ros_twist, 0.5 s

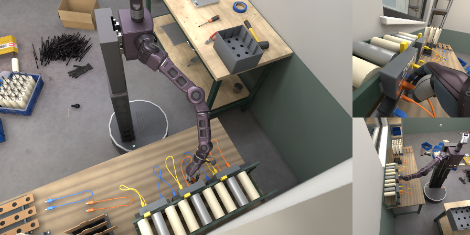R 189 -734 907, 11 -51 -86, -98 -21 0, 11, tips 11 28 104, 19 53 106, 2 52 106, -9 36 47, -18 35 42. Base. Camera -98 -1031 2232, 19 45 -87, 96 -26 8

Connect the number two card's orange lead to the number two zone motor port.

twist: {linear: {x: -0.007, y: 0.052, z: 0.043}, angular: {x: 0.01, y: 0.00, z: -0.11}}
gripper: {position: 0.020}
thumb: {thumb_x: -0.001, thumb_y: -0.008, thumb_z: 0.000}
index: {index_x: 0.000, index_y: 0.009, index_z: 0.001}
middle: {middle_x: -0.001, middle_y: 0.010, middle_z: -0.001}
ring: {ring_x: 0.000, ring_y: 0.000, ring_z: 0.000}
little: {little_x: 0.000, little_y: 0.000, little_z: 0.000}
cmd_vel: {linear: {x: 0.000, y: 0.000}, angular: {z: 0.000}}
